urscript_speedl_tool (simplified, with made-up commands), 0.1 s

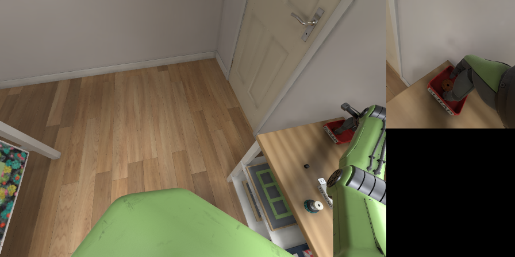R 638 586 346, -3 100 5, 85 0 53, 27, tips 14 17 125, 15 76 126, 6 44 68, -10 42 61. Base. Camera 609, 0 86 51, 100 0 0

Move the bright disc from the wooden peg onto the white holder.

speedl(in_tool([0.003, 0.000, -0.061, 0.00, 0.00, 0.00]), a=5)
rq_move(174)
set_thumb([0.003, -0.012, 0.000])
set_index([0.000, 0.014, 0.000])
set_middle([0.000, -0.001, 0.013])
set_ring([0.000, 0.000, 0.000])
set_base([0.000, 0.000, 0.00])
